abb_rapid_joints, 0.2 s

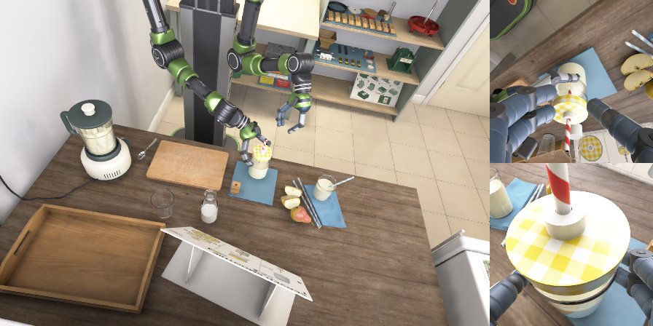R joints -56 15 68 52 -34 54, 438 344 92, 63 53 -57, 64 -77 0, 74, tips 0 -45 146, 12 47 147, -12 46 147. L joints 48 -14 137 14 -81 -167, 358 417 218, 26 -22 -94, 64 77 0, 30, tips 0 24 145, 12 -23 146, -12 -23 147. Torso joints 666. Base. Camera 1220 289 1010, -63 0 -78, -15 98 12
T_ROB_R: MoveAbsJ [-56.2,15.4,68.2,51.9,-34.0,53.9], vmax, fine, tool0;
T_ROB_R: g_MoveTo 73.8;
T_ROB_R: Set_thumb [0.0,-44.6,145.8];
T_ROB_R: Set_index [11.5,46.8,147.0];
T_ROB_R: Set_middle [-11.5,45.7,146.9];
T_ROB_L: MoveAbsJ [47.8,-13.6,136.5,14.0,-81.0,-167.1], vmax, fine, tool0;
T_ROB_L: g_MoveTo 30.1;
T_ROB_L: Set_thumb [0.0,24.1,145.2];
T_ROB_L: Set_index [11.5,-23.0,146.3];
T_ROB_L: Set_middle [-11.5,-23.1,146.9];
Set_torso [665.9];
Set_base [0.0,0.0,0.0];

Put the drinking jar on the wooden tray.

T_ROB_R: g_MoveTo 55.4;
T_ROB_R: Set_thumb [0.0,-7.6,135.8];
T_ROB_R: Set_index [11.5,15.8,142.0];
T_ROB_R: Set_middle [-11.5,15.7,141.8];
T_ROB_L: g_MoveTo 30.0;
T_ROB_L: Set_thumb [0.0,24.2,145.1];
T_ROB_L: Set_index [11.5,-23.3,146.4];
T_ROB_L: Set_middle [-11.5,-23.2,146.8];
